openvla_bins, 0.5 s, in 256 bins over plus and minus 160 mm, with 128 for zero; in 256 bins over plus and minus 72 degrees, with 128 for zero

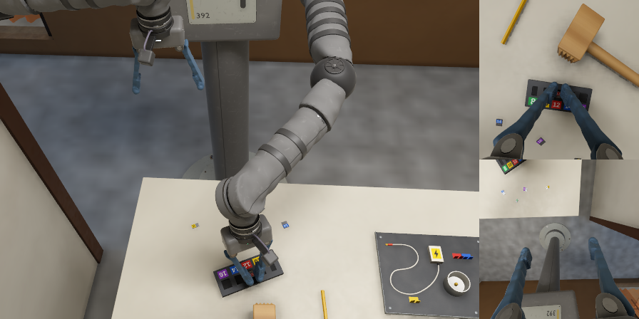R -156 -164 986, 2 59 81, -100 7 -3, 124. L 31 264 1024, 12 77 62, -93 30 -20, 7. Camera 1014, -2 -59 -81

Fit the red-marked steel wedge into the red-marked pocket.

128 128 128 128 128 128 255 128 130 131 128 128 128 45
